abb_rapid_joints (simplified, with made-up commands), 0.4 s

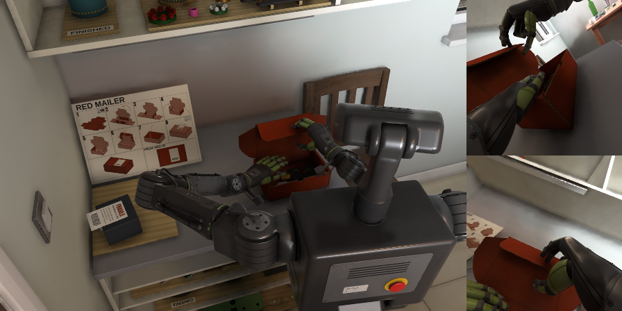R joints 29 24 -44 112 -22 -30 64, 557 -5 966, 73 48 -49, 51 11 85, 46, tips 15 14 125, 24 79 126, 6 73 124, -10 40 67, -22 39 60. L joints 82 50 -118 103 118 10 -39, 499 98 796, 29 -37 -88, -55 69 -47, 29, tips 56 -104 74, 27 -143 97, 4 -153 102, -17 -145 97, -40 -124 84. Torso joints 364. Base. Camera -445 299 1794, 75 -6 -66, -11 -99 -3
T_ROB_R: MoveAbsJ [28.9,24.0,-43.8,111.8,-21.6,-30.3,64.3], v10, fine, tool0;
T_ROB_R: g_MoveTo 46.3;
T_ROB_R: Set_thumb [14.6,14.4,124.8];
T_ROB_R: Set_index [23.5,78.8,125.7];
T_ROB_R: Set_middle [5.9,72.6,124.1];
T_ROB_R: Set_ring [-9.9,39.9,66.6];
T_ROB_R: Set_little [-21.7,39.1,59.6];
T_ROB_L: MoveAbsJ [81.6,49.7,-118.5,102.7,117.5,9.5,-38.6], v10, fine, tool0;
T_ROB_L: g_MoveTo 29.2;
T_ROB_L: Set_thumb [56.1,-104.0,73.7];
T_ROB_L: Set_index [26.5,-143.2,97.0];
T_ROB_L: Set_middle [4.3,-153.2,102.1];
T_ROB_L: Set_ring [-17.3,-144.6,97.1];
T_ROB_L: Set_little [-39.6,-124.1,84.0];
Set_torso [363.7];
Set_base [0.0,0.0,0.0];

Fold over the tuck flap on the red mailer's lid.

T_ROB_R: MoveAbsJ [31.7,35.9,-44.1,127.4,-4.6,-41.6,64.0], v200, fine, tool0;
T_ROB_R: g_MoveTo 47.6;
T_ROB_R: Set_index [23.5,79.0,125.7];
T_ROB_R: Set_middle [6.1,75.9,125.1];
T_ROB_R: Set_ring [-10.0,40.1,67.2];
T_ROB_R: Set_little [-21.5,39.5,59.4];
T_ROB_L: MoveAbsJ [77.8,49.8,-116.6,102.0,114.3,10.7,-38.6], v40, fine, tool0;
T_ROB_L: g_MoveTo 29.8;
T_ROB_L: Set_thumb [56.5,-103.0,74.2];
T_ROB_L: Set_ring [-17.2,-144.7,97.0];
T_ROB_L: Set_little [-39.7,-123.7,84.9];
Set_base [0.0,-0.1,0.0];
